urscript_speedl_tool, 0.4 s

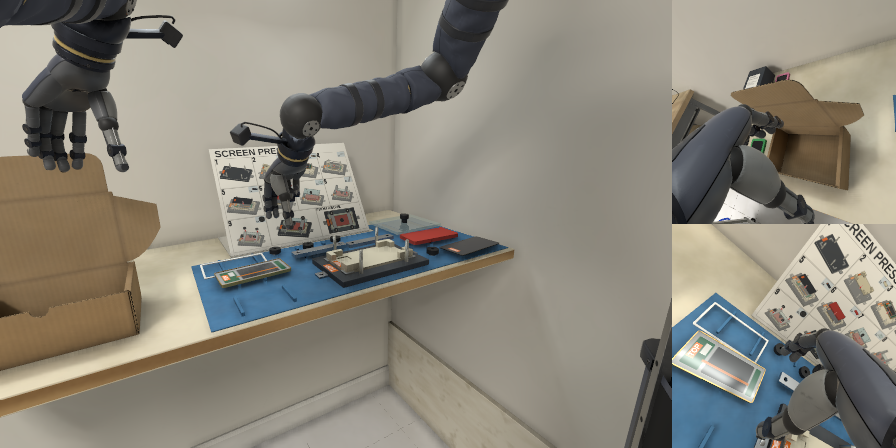R -121 170 671, 0 100 0, -49 0 87, 86, tips 15 -4 125, 24 97 126, 7 97 125, -10 41 66, -21 39 59. L -340 33 473, 0 100 0, 90 0 -44, 96, tips 15 12 123, 21 -106 124, 4 -106 125, -13 -107 122, -28 -104 102. Camera 301, -1 27 96, 100 3 0

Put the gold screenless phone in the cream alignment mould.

speedl(in_tool([0.122, 0.052, 0.140, -0.02, -0.01, -0.07]), a=5) # right
rq_move(27) # right
set_thumb([0.000, 0.000, 0.000]) # right
set_index([0.000, 0.000, 0.000]) # right
set_middle([0.000, 0.000, 0.000]) # right
set_ring([0.000, 0.000, 0.000]) # right
set_little([0.000, 0.000, 0.000]) # right
speedl(in_tool([0.000, 0.000, 0.000, 0.00, 0.00, 0.00]), a=5) # left
rq_move(0) # left
set_thumb([0.000, 0.000, 0.000]) # left
set_index([0.000, 0.000, 0.000]) # left
set_middle([0.000, 0.000, 0.000]) # left
set_ring([0.000, 0.000, 0.000]) # left
set_little([0.000, 0.000, 0.000]) # left
